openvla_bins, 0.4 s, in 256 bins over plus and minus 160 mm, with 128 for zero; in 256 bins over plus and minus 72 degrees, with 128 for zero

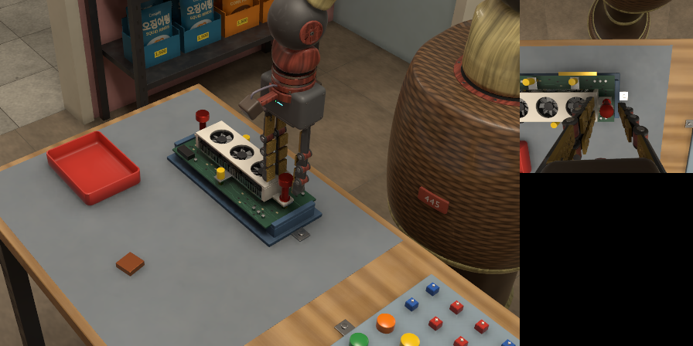R 43 2 1217, -3 76 65, 67 49 -55, 42. Camera 885, 3 -77 -64

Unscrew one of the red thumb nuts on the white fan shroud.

128 128 128 128 128 128 25
